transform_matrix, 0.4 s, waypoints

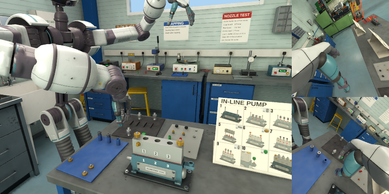R 488 -167 176, 1 0 -100, -17 98 -1, 41, tips 21 27 153, 34 88 155, 9 89 155. L 637 371 632, -1 0 -100, -96 -27 1, 119, tips 21 14 152, 30 -130 154, 6 -130 154. Base. Camera 873 -817 540, -36 88 -32, 93 37 -3
right matrix: -0.985 -0.173 0.011 0.488 -0.173 0.985 -0.004 -0.167 -0.010 -0.005 -1.000 0.176; gripper: 0.041; thumb: 0.021 0.027 0.153; index: 0.034 0.088 0.155; middle: 0.009 0.089 0.155
left matrix: 0.273 -0.962 -0.007 0.637 -0.962 -0.273 0.000 0.371 -0.002 0.007 -1.000 0.632; gripper: 0.119; thumb: 0.021 0.014 0.152; index: 0.030 -0.130 0.154; middle: 0.006 -0.130 0.154
base: 0.000 0.000 0.000

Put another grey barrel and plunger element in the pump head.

right matrix: -0.965 -0.264 0.003 0.369 -0.264 0.965 -0.001 -0.128 -0.002 -0.001 -1.000 0.101
left matrix: 0.273 -0.962 -0.008 0.638 -0.962 -0.273 0.001 0.371 -0.003 0.007 -1.000 0.631
